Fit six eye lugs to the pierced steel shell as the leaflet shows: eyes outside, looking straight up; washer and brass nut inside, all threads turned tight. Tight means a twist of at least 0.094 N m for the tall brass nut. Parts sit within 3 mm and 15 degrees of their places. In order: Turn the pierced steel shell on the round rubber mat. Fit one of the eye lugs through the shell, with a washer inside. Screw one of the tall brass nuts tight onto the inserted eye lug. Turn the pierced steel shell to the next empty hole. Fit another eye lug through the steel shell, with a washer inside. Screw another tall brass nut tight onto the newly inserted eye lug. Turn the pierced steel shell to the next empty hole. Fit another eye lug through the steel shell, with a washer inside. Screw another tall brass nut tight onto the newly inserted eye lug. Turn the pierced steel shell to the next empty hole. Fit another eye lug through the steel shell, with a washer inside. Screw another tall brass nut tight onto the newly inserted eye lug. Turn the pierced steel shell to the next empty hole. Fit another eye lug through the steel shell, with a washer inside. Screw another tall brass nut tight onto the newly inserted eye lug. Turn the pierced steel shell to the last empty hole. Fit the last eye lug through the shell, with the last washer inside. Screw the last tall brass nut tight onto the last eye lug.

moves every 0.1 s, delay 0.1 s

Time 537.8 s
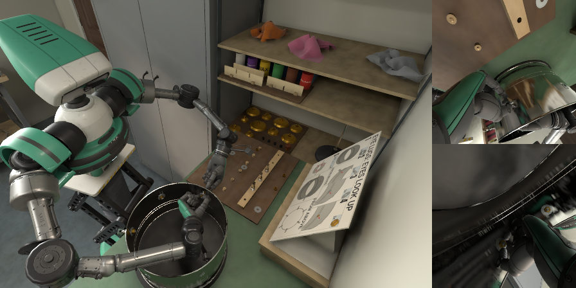C542 R488678378547500588421544542011t516527607i518564609m507544564r490542557l478541552e407644305 L495679386453500412499400501006t516469624i516441625m506455566r490458559l478459554e467650499

Rt501499500m500500506r500499506l501497504 Lm500501505r500502504l501501503
Ri500499500m500500505l501498505 Lm500501504r500500502
Rm500500504r500499505 Lm500500502r500500502l500500502
R500500499499500499500t500501500r500500502 L500500501m500500502r500500502l500500502
R499499498498500497500r500500502l500500502 L502500503r500500502
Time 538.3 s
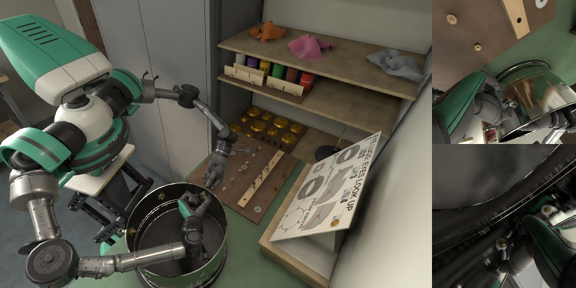C542 R488678378547500588421544542017t517525607i517569608m507544573r490540565l479539558e407644305 L495679386453500412499400501015t515474624i515433625m506456573r490461564l479461558e467650499

R498498495496500493500l500500501 L503500507500501500500
R496496492494500488500 L505499511500501499500r500499501
R495494490491500484500 L507498513500503497500
R494491488488500479500 L508496513500506494500
R494488487487500476500 L508493511500509490500
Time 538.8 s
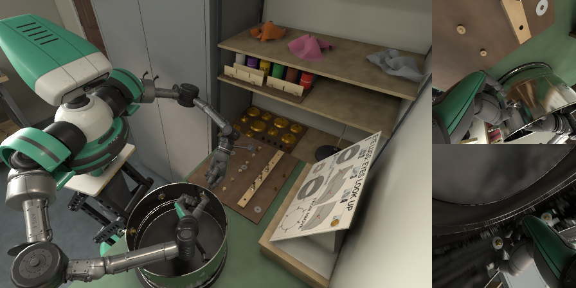C542 R486676375547500588431563537016t517525607i517569608m507544574r490541566l479539560e402642302 L497679391450501413496400501015t515474625i515433625m506456574r490460566l478461559e467650500

R494486486486500474500 L506490507499513485500
R494485486485500474500 L504487504499516482500
R494485487485500473500 L502485501499519479500e508486490
R493484488486499473500 L502484499499520478500
R491483489486499474500 L501483499499521478500
